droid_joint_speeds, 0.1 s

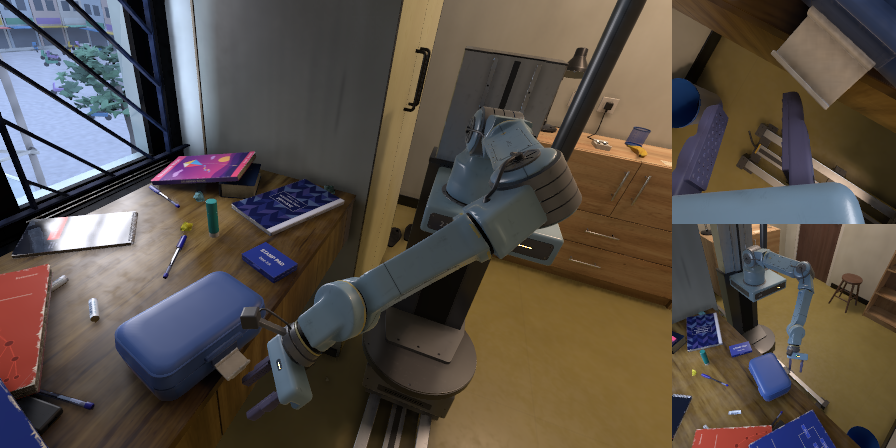R joints -9 81 -49 79 125 9 114, 722 -281 6, 48 -57 -67, -77 -64 0, 45. Torso joints 574. Base. Camera 1010 -90 527, -81 -24 -54, -35 93 11

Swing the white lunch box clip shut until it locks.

[0.06, -0.06, 0.02, 0.01, -0.05, 0.02, -0.04, 0.37, 0.000, 0.000, 0.000, 0.00]
